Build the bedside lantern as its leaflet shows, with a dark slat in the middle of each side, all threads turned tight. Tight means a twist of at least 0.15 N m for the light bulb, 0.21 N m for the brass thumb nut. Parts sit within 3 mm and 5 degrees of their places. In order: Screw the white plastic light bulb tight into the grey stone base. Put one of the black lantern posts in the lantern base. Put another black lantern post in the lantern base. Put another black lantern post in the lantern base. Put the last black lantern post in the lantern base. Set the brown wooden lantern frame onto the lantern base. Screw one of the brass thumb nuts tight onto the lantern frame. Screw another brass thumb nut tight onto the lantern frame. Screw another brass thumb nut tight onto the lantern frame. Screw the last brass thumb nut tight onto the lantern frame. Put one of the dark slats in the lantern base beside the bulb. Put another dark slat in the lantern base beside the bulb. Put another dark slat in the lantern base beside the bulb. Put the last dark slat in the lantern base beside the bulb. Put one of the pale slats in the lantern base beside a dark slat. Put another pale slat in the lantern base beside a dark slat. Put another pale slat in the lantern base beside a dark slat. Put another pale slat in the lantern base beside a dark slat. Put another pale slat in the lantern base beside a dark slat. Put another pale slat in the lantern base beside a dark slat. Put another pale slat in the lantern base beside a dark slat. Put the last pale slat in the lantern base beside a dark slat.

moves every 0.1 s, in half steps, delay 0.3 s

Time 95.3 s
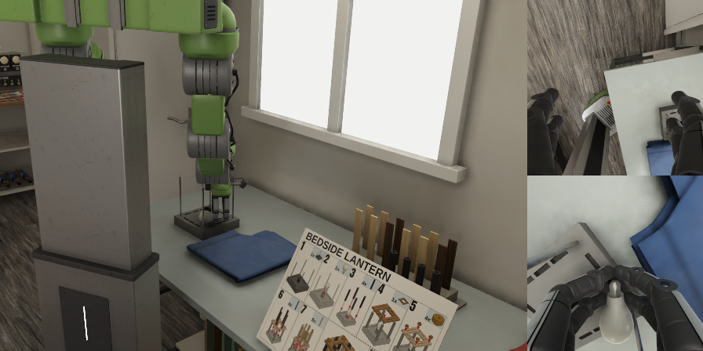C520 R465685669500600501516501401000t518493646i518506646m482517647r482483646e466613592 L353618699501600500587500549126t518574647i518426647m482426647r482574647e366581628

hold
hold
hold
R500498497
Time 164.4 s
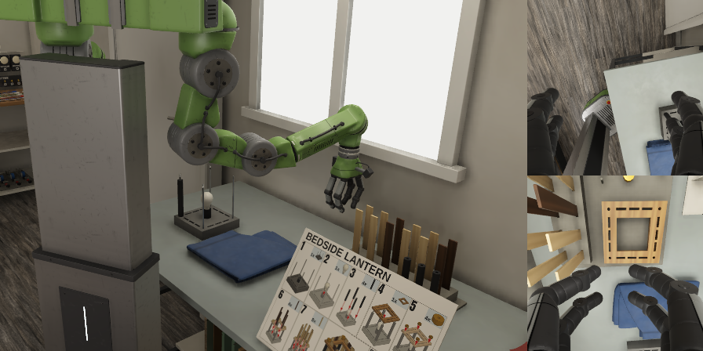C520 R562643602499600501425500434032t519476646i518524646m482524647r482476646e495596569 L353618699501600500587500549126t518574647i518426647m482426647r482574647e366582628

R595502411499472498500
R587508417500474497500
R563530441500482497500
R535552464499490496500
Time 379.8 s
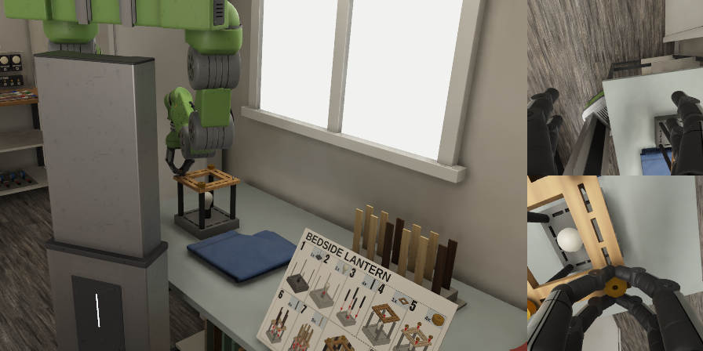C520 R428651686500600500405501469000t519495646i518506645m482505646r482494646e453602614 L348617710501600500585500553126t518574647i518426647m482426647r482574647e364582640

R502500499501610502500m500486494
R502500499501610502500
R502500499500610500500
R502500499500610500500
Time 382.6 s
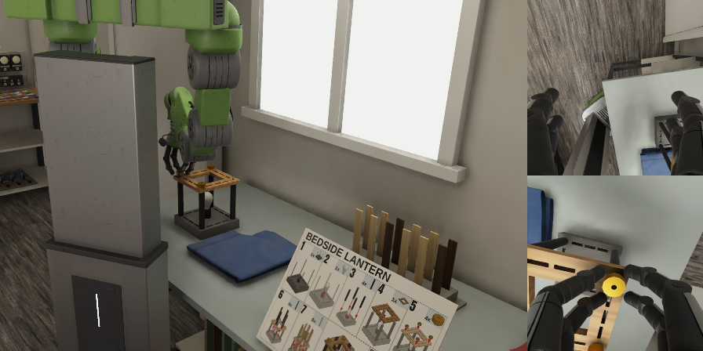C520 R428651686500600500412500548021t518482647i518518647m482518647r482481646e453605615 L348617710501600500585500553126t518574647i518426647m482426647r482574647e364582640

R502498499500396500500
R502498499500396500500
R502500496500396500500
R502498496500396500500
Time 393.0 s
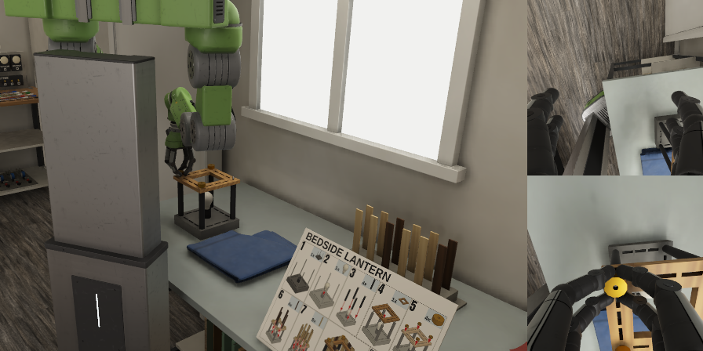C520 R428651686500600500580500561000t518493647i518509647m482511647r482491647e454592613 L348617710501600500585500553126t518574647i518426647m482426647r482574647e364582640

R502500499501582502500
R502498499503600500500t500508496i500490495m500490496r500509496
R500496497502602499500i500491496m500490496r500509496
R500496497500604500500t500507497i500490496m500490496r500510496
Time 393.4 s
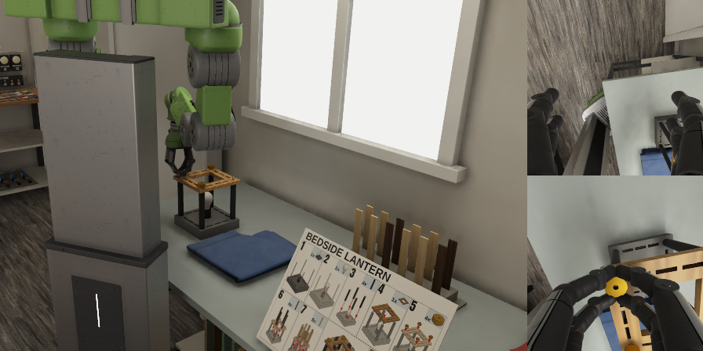C520 R428651686500600500594500534000t519497646i518505645m482507645r482495645e454593613 L348617710501600500585500553126t518574647i518426647m482426647r482574647e364582640

R500496497500604500500m500490496
R502496499500604500500t499507497
R500496497500604500500i500490495
R502498496500604500500r500509495
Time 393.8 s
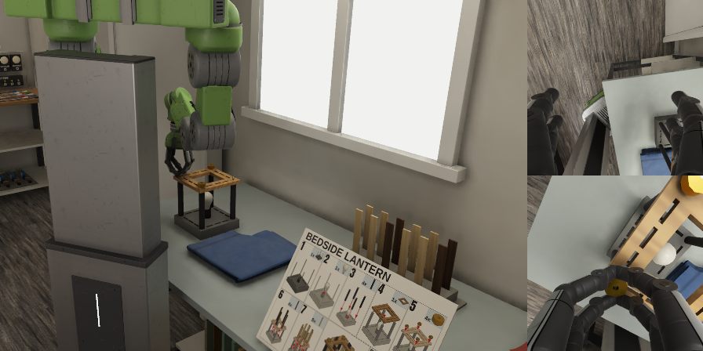C520 R428651686500600500591500458000t519498645i518504645m482506645r482496645e453596613 L348617710501600500585500553126t518574647i518426647m482426647r482574647e364582640

R500498497500604500500
R500498497500604500500
R500498497500604500500m500490495
R500498497500604500500
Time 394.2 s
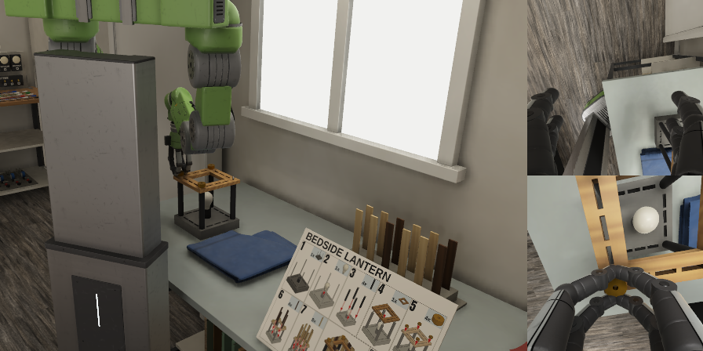C520 R428651686500600500544500410000t519497646i518504645m482506645r482496645e453599613 L348617710501600500585500553126t518574647i518426647m482426647r482574647e364582640

R500498497500604500500
R500498497500604500500
R500498497500604500500
R500498497500604500500t499508496
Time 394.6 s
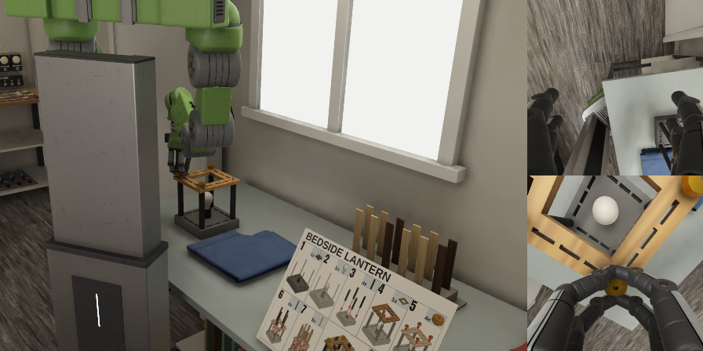C520 R428651686500600500468500405000t519498646i518504645m482505645r482497645e453601614 L349617710501600500585500553126t518574647i518426647m482426647r482574647e364582640

R500498497501604502500m500490496
R500498497500602500500
R500498497500604500500
R500498497500604500500
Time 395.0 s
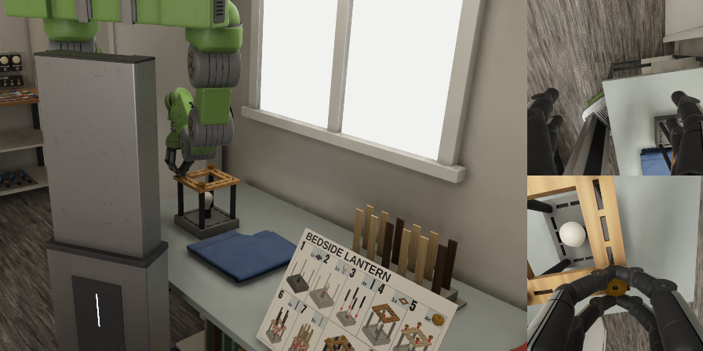C520 R428651686500600500411500455000t519497646i518504645m482505645r482497645e453604614 L348617710501600500585500553126t518574647i518426647m482426647r482574647e364582640

R500498497500604500500
R500498497500604500500
R500498497500604500500
R500498497502604499500
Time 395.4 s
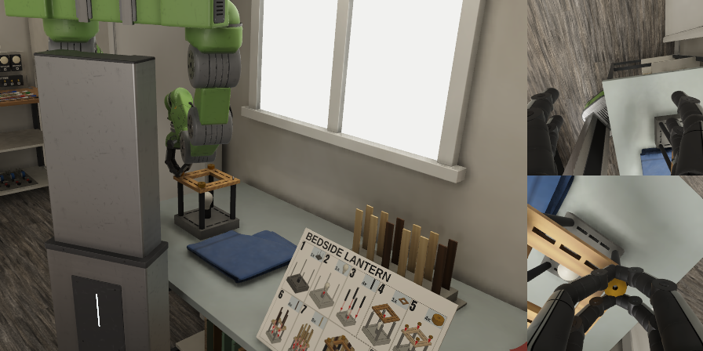C520 R428651686500600500405500531000t519497646i518504645m482505645r482496645e453606615 L348617710501600500585500553126t518574647i518426647m482426647r482574647e364582640

R500498497502604499500
R500498497501602502500
R500498497501604502500
R500498497500604500500
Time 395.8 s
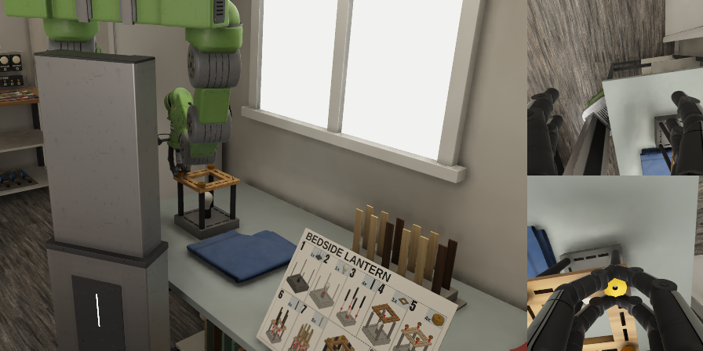C520 R428651686501600500455500589000t519497646i518504645m482505645r482496645e453608615 L348617710501600500585500553126t518574647i518426647m482426647r482574647e364582640

R500498497500596500500
R500498497500560500500
R502498499500522500500
hold
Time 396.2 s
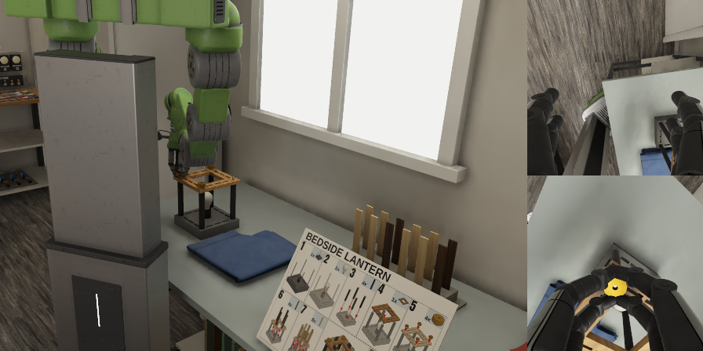C520 R428651686500600500537500593000t519497646i518504645m482505645r482496645e453609615 L348617710501600500585500553126t518574647i518426647m482426647r482574647e364582640

hold
Rt499506497i500492496m500492496r500508496
R500498497500498500500t499497499i500501499m500501499r500499499
R500498497500500500500t499488501i500510501m500510501r500489501
R500496497500504500500t499485502i500514502m500513502r500487502
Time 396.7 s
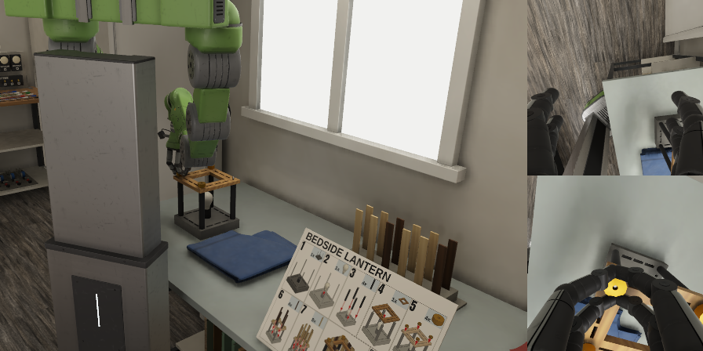C520 R428651686500600500546500589000t519497646i518504645m482505645r482496645e453609615 L348617710501600500585500553126t518574647i518426647m482426647r482574647e364582640

R500496497501500502500t500486501i500515502m500513502r500486502
R502498499501488502500t500493500i500509501
R503498497500450500500t500498500i500503500m500503500r500497500
R502498496500412500500t500501500
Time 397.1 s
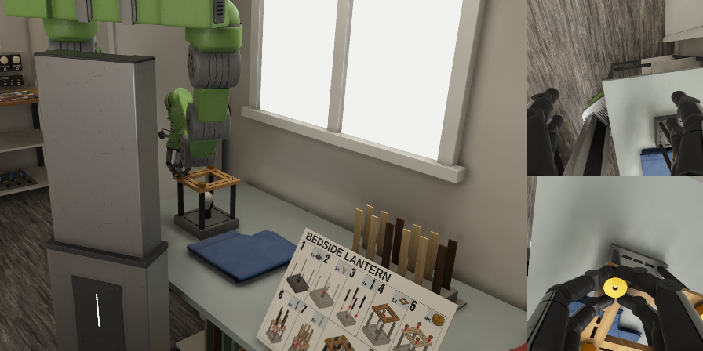C520 R428651686500600500547500588008t518488646i518511646m482512646r482489646e453609616 L348617710501600500585500553126t518574647i518426647m482426647r482574647e364582640

R502498496500394500500i500499500m500499500r500501500
R502498496500390500500
R502498499502390499500
R502500499502390499500
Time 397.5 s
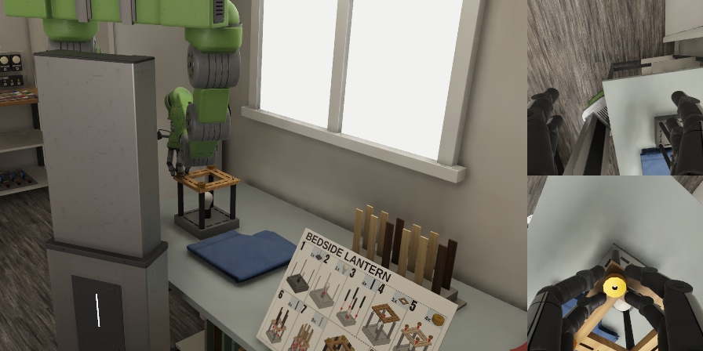C520 R428651686500600500503500600022t518482647i518519647m482519647r482481646e453608615 L348617710501600500585500553126t518574647i518426647m482426647r482574647e364582640

R502500496500390500500
R500498497500392500500
R502498499500392500500
R503498497500390500500
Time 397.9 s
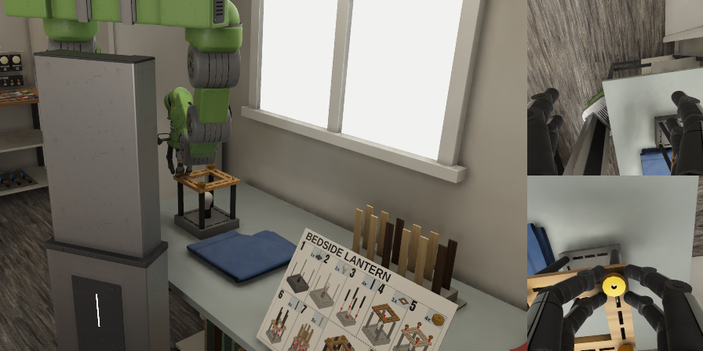C520 R428651686500600500428500570021t518482647i518518647m482518647r482482647e453607615 L348617710501600500585500553126t518574647i518426647m482426647r482574647e364582640

R503498497500390500500
R502500496500392500500
R500498497500392500500
R500498497500390500500
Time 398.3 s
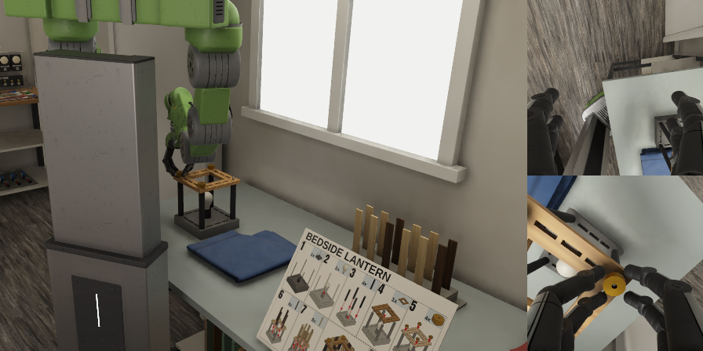C520 R428651686500600500400500494021t518482647i518518647m482518647r482482647e453605614 L348617710501600500585500553126t518574647i518426647m482426647r482574647e364582640

R500498497500390500500
R502498499502390499500
R502498496500392500500
R502498496500390500500
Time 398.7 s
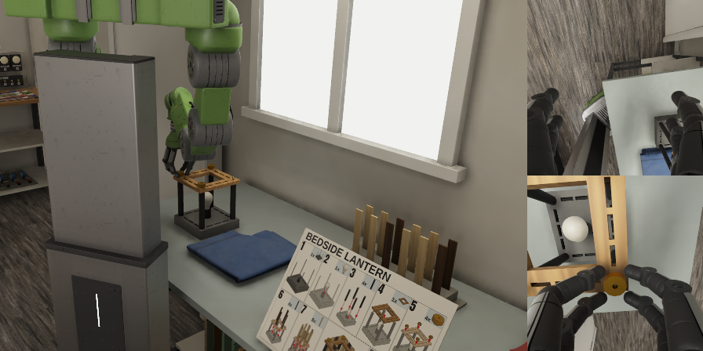C520 R428651686500600500436500423021t518482647i518518647m482518647r482482647e453603614 L348617710501600500585500553126t518574647i518426647m482426647r482574647e364582640

R502498499501390502500
R502500496500392500500
R502498496500392500500
R500498497500390500500
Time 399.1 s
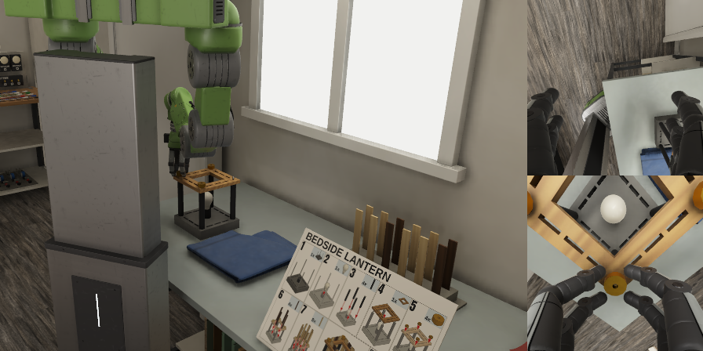C520 R428651686500600500503500400021t518482647i518518647m482518647r482482647e453601614 L348617710501600500585500553126t518574647i518426647m482426647r482574647e364582640

R502498499500390500500
R502498499501390502500
R503498497501392502500
R502500496500392500500t500503500i500497500m500497500r500503500
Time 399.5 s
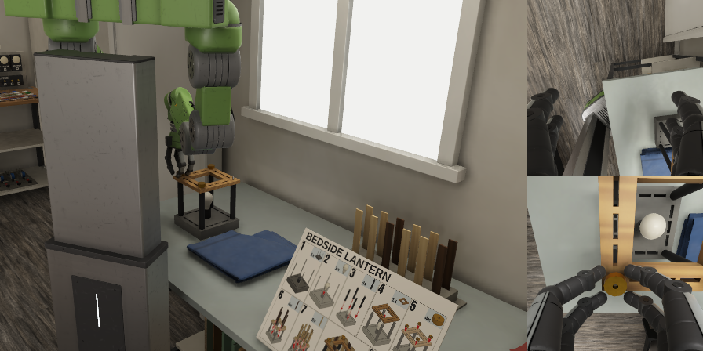C520 R428651686500600500575500434021t518482647i518518647m482518647r482482647e453599613 L348617710501600500585500553126t518574647i518426647m482426647r482574647e364582640

R500498497500390500500t500505500i500495500m500495500r500505500
R502498499500398500500i500495500m500495500r500505500
R503498497500434500500t500505500i500495500m500495500r500505500
R502498496500474500500t500505500i500495500m500495500r500505500
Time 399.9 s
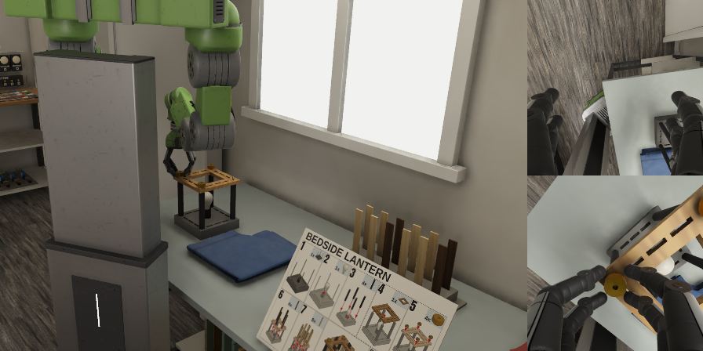C520 R428651686500600500599500510020t518483646i518518647m482518647r482482647e453596613 L348617710501600500585500553126t518574647i518426647m482426647r482574647e364582640

R502500496501492502500t500505500i500495500m500495500r500505500
R500500497501496502500t500505500i500495500m500494500r500505500
R500498497500496500500t500505500i500494500m500500499r500505500
R500498497500496500500t500501499i500498499m500497498r500502499
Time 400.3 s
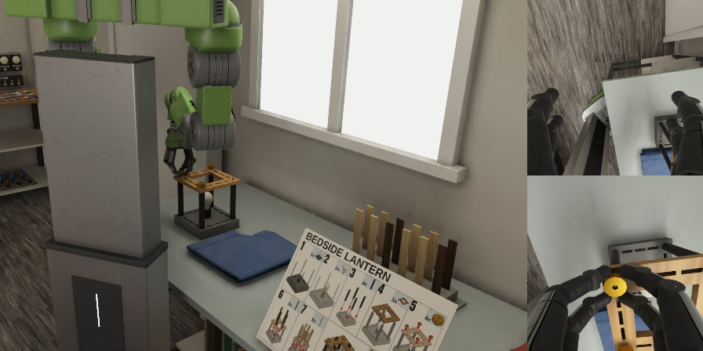C520 R428651686500600500582500557007t518489647i518512647m482512647r482488647e453594613 L348617710501600500585500553126t518574647i518426647m482426647r482574647e364582640

R502498499500496500500t500504498i500493497m500492497r500507497
R502498499500504500500t500505497i500490495m500488496r500509495
R502498499500540500500m500489496
R500498497500580500500m500489495r500510495
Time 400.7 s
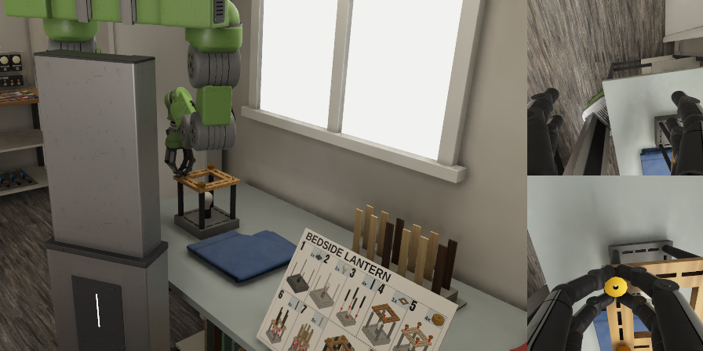C520 R428651686500600500580500560000t519493647i518509648m482511647r482491647e454594613 L348617710501600500585500553126t518574647i518426647m482426647r482574647e364582640

R500498497502600499500t500505497i500491495m500490495r500510495
R500496497502604499500t500507497i500489495m500489495r500511495
R500496497501604502500t500508497m500488495r500511495
R500496497501604502500i500489495
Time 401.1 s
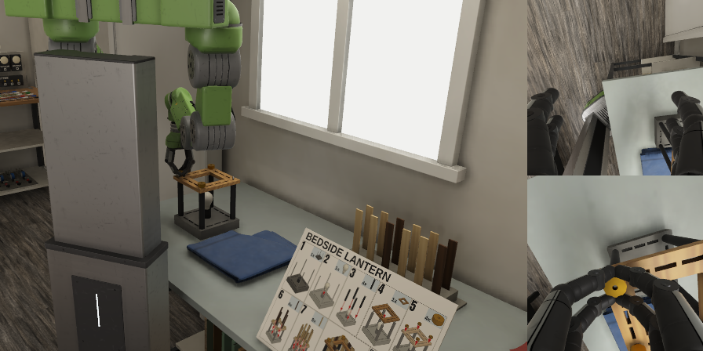C520 R428651686500600500594500535000t519494646i518506646m482506646r482493646e454595613 L348617710501600500585500553126t518574647i518426647m482426647r482574647e364582640

R502496499500604500500r500509496
R502498499500604500500i500488494
R502498499500604500500r500509496
R502498496500604500500r500509496
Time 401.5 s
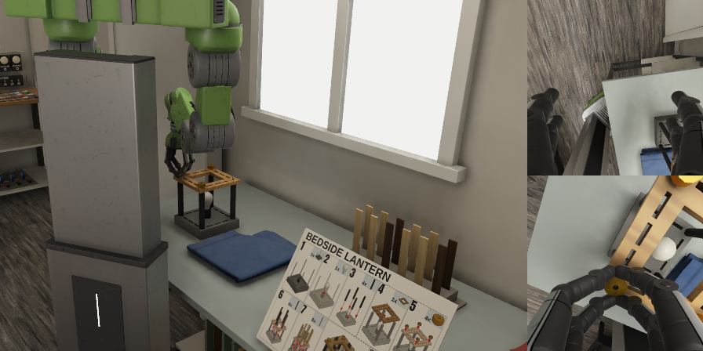C520 R428651686500600500586500450000t519494646i518506646m482504645r482496645e453599613 L348617710501600500585500553126t518574647i518426647m482426647r482574647e364582640

R502498496500604500500t500508496m500490495
R500498497500604500500
R500498497500604500500
R502498496500604500500
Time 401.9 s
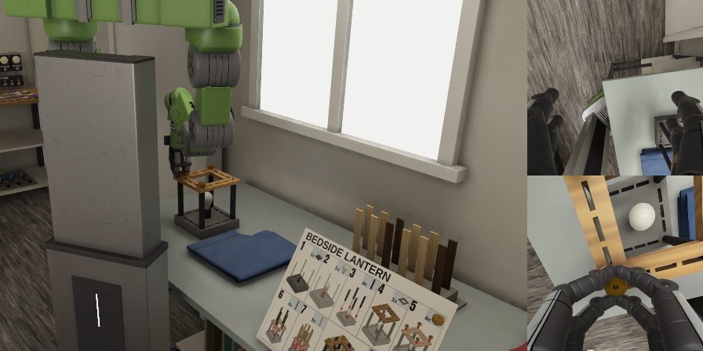C520 R428651686500600500535500406000t519494646i518506646m482504645r482497645e453601613 L348617710501600500585500553126t518574647i518426647m482426647r482574647e364582640

R500496497501604502500i500489495
R502496499500604500500
R502496499500604500500
R500496497500604500500
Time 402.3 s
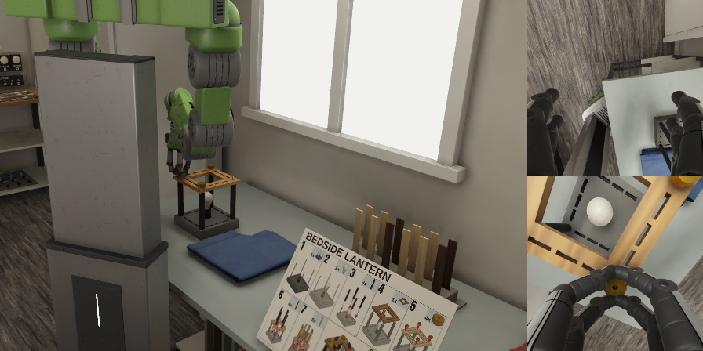C520 R428651686500600500459500409000t519497645i518504645m482503645r482497645e453603614 L349617710501600500585500553126t518574647i518426647m482426647r482574647e364582640

R500498497500604500500
R502498499500604500500
R500496497500604500500
R500496497500604500500
